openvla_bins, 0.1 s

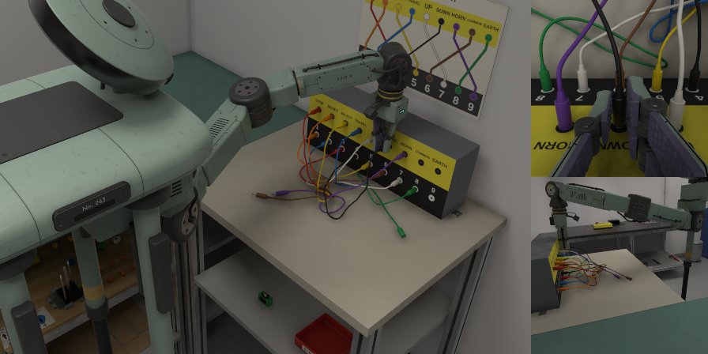R 312 -85 1609, 0 80 60, -67 -44 60, 12. Base. Camera 997, 3 -82 -58

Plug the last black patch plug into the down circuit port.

130 127 129 128 128 128 1 128 128 128
